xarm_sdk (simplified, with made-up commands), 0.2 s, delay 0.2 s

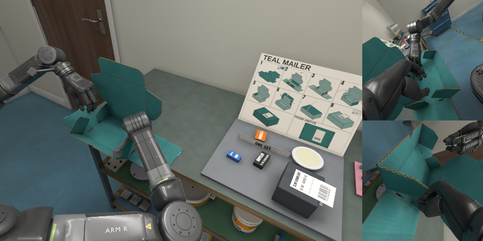R 547 -116 839, 51 -9 -86, 18 98 1, 0, tips 13 39 124, 24 50 124, 2 51 124, -10 43 56, -22 42 51. L 491 94 927, -9 -18 -98, -7 98 -18, 28, tips 15 -25 125, 24 -68 125, 6 -68 125, -10 -40 66, -22 -39 59. Base. Camera 82 -541 1441, 67 36 -65, 49 -87 3
right.set_servo_cartesian([546.7, -115.9, 839.3, 179.4, 30.8, 169.2])
right.set_gripper_position(0)
right.move_thumb(12.9, 38.7, 123.6)
right.move_index(23.7, 49.7, 124.4)
right.move_middle(2.0, 51.5, 124.0)
right.move_ring(-10.0, 43.2, 55.8)
right.move_little(-21.9, 42.1, 50.6)
left.set_servo_cartesian([491.2, 94.4, 927.1, -169.7, -5.9, -176.8])
left.set_gripper_position(249)
left.move_thumb(15.1, -25.2, 124.6)
left.move_index(23.6, -68.4, 125.5)
left.move_middle(6.1, -68.1, 125.1)
left.move_ring(-9.6, -39.9, 65.7)
left.move_little(-21.6, -39.1, 59.3)
base.move(0.0, 0.0, 0.0)

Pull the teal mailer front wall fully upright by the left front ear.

right.set_servo_cartesian([546.6, -118.5, 828.1, 180.1, 29.7, 169.2])
right.move_thumb(23.8, 68.9, 108.6)
right.move_index(18.8, 34.0, 116.3)
right.move_middle(5.2, 38.9, 117.4)
right.move_ring(-10.3, 42.6, 56.0)
right.move_little(-21.6, 42.1, 50.5)
left.set_servo_cartesian([473.6, 112.4, 912.8, -161.7, -10.2, -183.5])
left.set_gripper_position(251)
left.move_thumb(15.1, -24.9, 123.9)
left.move_index(24.1, -68.1, 125.1)
left.move_ring(-9.6, -39.8, 65.2)
left.move_little(-21.4, -39.1, 59.3)
base.move(0.1, 0.0, 0.0)
